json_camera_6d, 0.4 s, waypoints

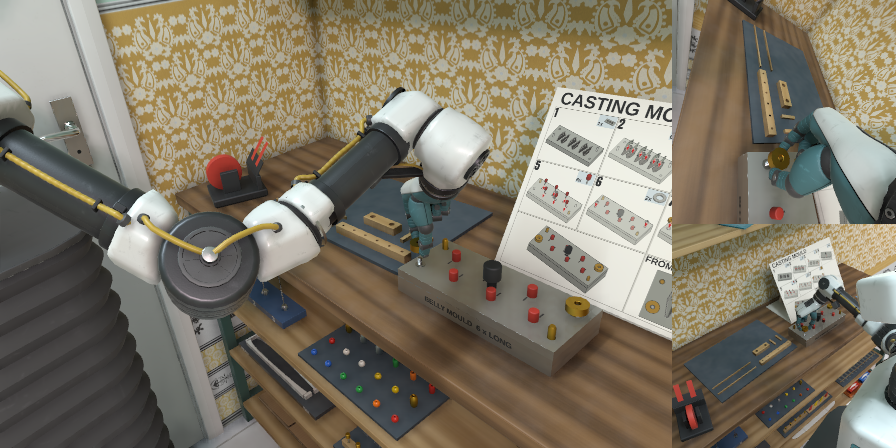R 130 27 825, 10 86 51, -16 -49 86, 13, tips 15 27 124, 15 66 125, 7 44 65, -10 42 58, -22 41 53. Base. Camera 522, -10 -87 -48
{"arm": {"position": [0.130, 0.027, 0.825], "rotation": [-0.983, 0.165, -0.085, -0.156, -0.488, 0.859], "gripper": 0.013, "thumb": [0.015, 0.027, 0.124], "index": [0.015, 0.066, 0.125], "middle": [0.007, 0.044, 0.065], "ring": [-0.010, 0.042, 0.058], "little": [-0.022, 0.041, 0.053]}, "base": [0.000, 0.000, 0.000]}

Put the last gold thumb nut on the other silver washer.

{"arm": {"position": [0.132, 0.035, 0.831], "rotation": [-0.983, 0.166, -0.085, -0.156, -0.482, 0.862], "gripper": 0.000, "thumb": [0.015, 0.034, 0.122], "index": [0.016, 0.060, 0.124], "middle": [0.007, 0.044, 0.065], "ring": [-0.010, 0.041, 0.059], "little": [-0.021, 0.041, 0.053]}, "base": [0.000, 0.000, 0.000]}
